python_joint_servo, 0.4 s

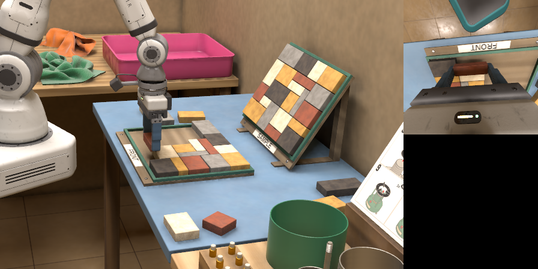R joints 42 13 141 0 25 -18, 301 -218 64, 1 -1 -100, 42 91 0, 76. Torso joints 423. Camera -619 -1353 661, 64 67 -37, 73 -68 5
arm.servo_j([0.738, 0.232, 2.460, 0.000, 0.441, -0.308])
arm.gripper.move(0.076)
torso.move(0.423)

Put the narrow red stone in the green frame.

arm.servo_j([0.710, 0.234, 2.483, 0.014, 0.419, -0.293])
arm.gripper.move(0.067)
